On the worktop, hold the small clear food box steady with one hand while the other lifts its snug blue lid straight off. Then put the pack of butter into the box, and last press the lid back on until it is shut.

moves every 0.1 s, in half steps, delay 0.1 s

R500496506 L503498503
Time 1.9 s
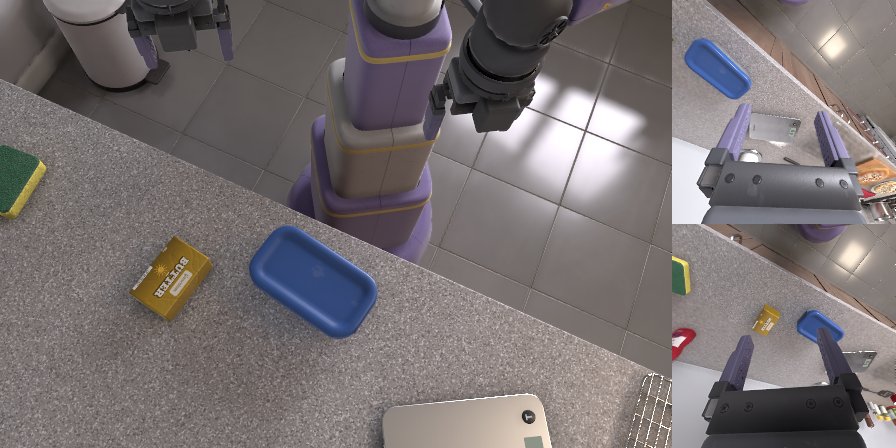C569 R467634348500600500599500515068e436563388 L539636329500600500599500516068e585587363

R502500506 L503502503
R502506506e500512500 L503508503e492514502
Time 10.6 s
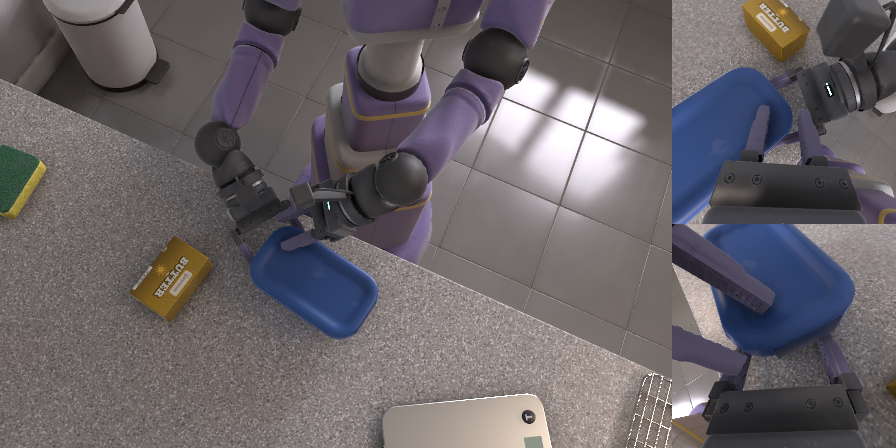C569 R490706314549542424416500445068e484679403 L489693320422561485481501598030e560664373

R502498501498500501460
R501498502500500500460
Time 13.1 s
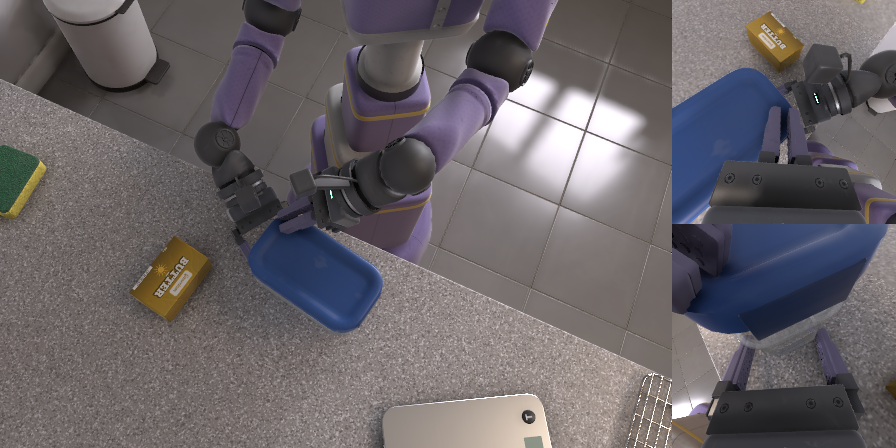C569 R489706314549542424416500445064e484679403 L490682320422562486482500598007e561663371

R483494529499498502500 L568476482
R470480541499494513500 L581468478
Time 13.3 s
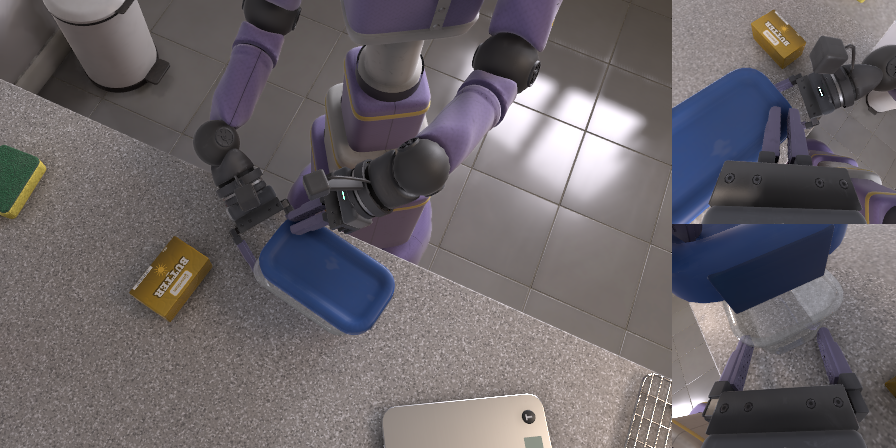C569 R489706315549542424416500445068e484678405 L495681318423562486482500598007e564663370

R458464545499490525500 L586466474e552488479
R456458529498484540500 L588466474e552482479
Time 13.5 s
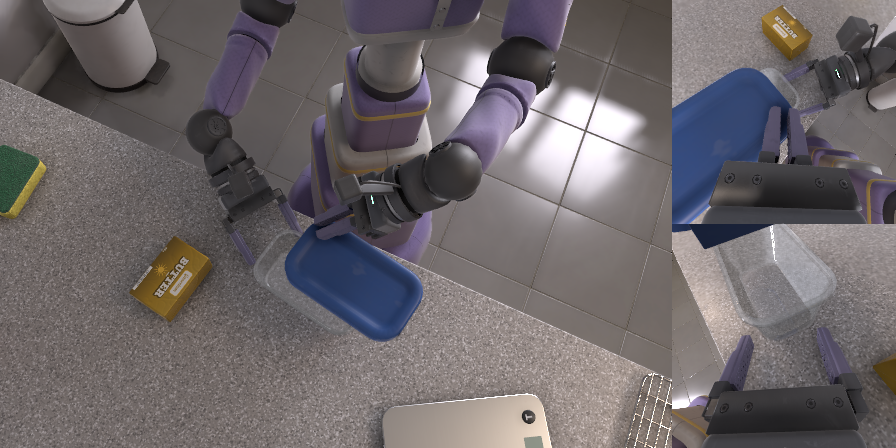C569 R485704320549544425417496444068e481677408 L504678316422561486482500598007e569663369

R460458507498476552500 L588466474
R464472491498470561500 L584470475
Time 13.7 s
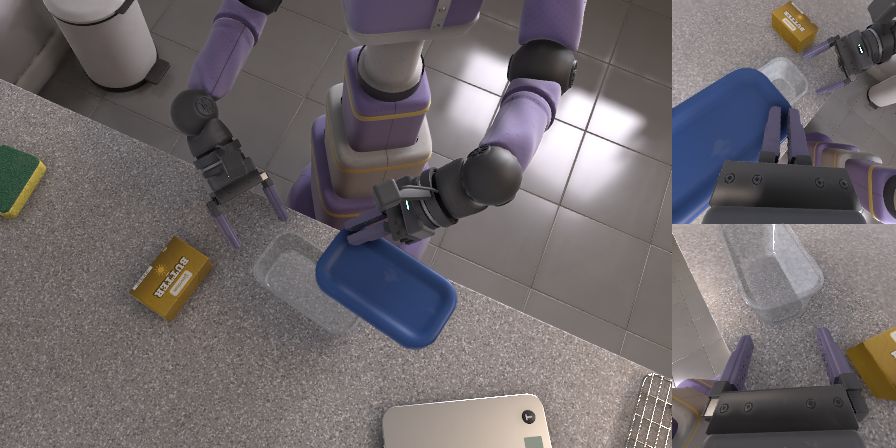C569 R480700323546550427422484439068e476676411 L513674313422561486482500598007e575662367

R469486484500466562500 L575474478
R468492482502462562500 L554480485
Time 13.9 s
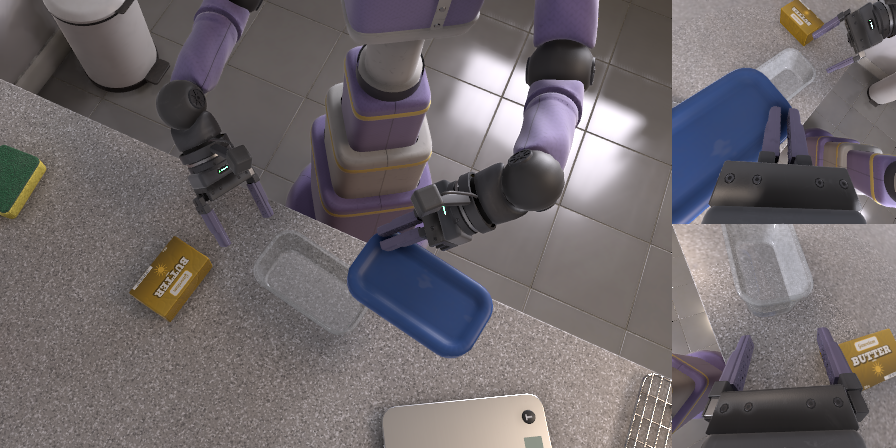C569 R476697322542560432435467431068e470673409 L523671310422561486482500598007e580660366

R469494484504460559500 L533486493
R469494484505458557500 L516492498
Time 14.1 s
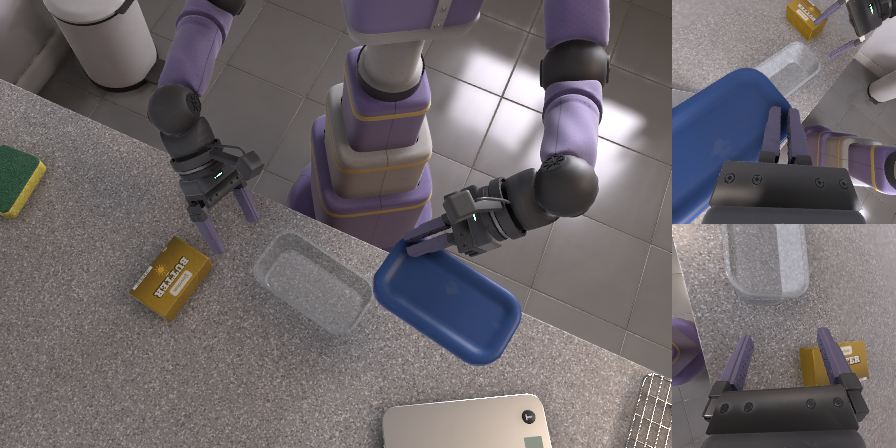C569 R473696319536570438455454423068e463671404 L529668308422561486482500598007e583658365

R469492484507456554500
R467492484510454551500
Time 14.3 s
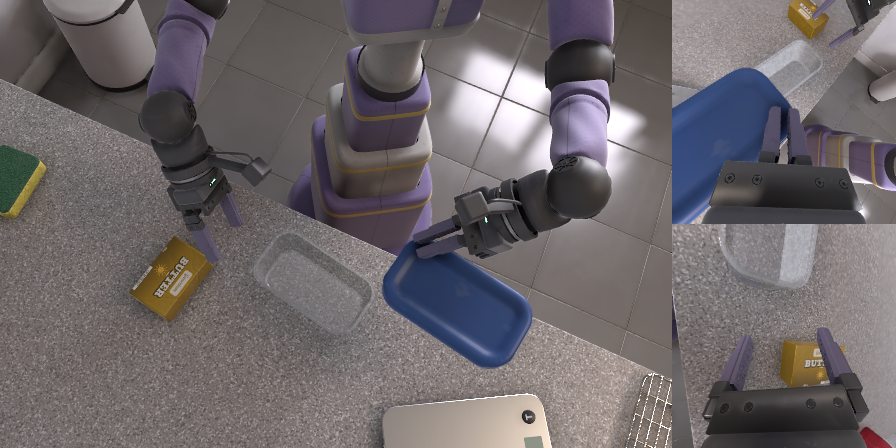C569 R469696317529578444479448417068e458667399 L531668307422562486482500598007e584657365

R467490484512450551500
R469490486515448548500
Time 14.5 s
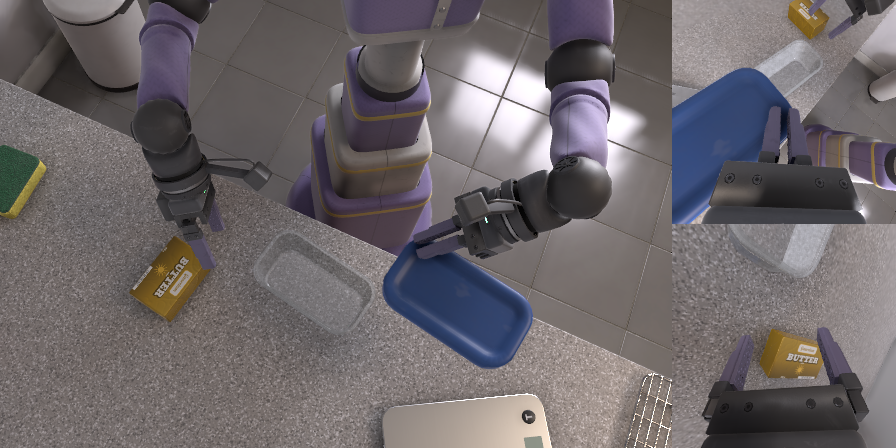C569 R465695315522585452505450414068e452663394 L531668307422562486482500598007e584657365

R469490486516448545500
R467490486518448543500
